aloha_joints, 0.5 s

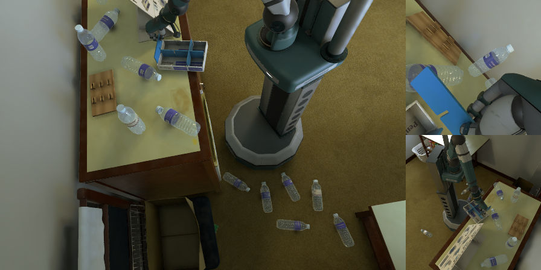R joints 44 24 130 -16 -15, 417 -341 1097, -3 -19 -98, 84 -53 8, 0, tips 15 40 124, 21 54 125, 4 53 125. Torso joints 815. Base. Camera 554 508 2001, -8 -36 -93, -86 49 -12
[0.774, 0.412, 2.264, -0.279, -0.265, 0.00, 0.015, 0.040, 0.124, 0.021, 0.054, 0.125, 0.004, 0.053, 0.125, 0.815, 0.000, 0.000, 0.000]

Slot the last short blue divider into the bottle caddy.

[0.773, 0.414, 2.265, -0.283, -0.263, 0.00, 0.014, 0.051, 0.120, 0.020, 0.048, 0.123, 0.004, 0.049, 0.123, 0.815, -0.035, 0.000, 0.000]
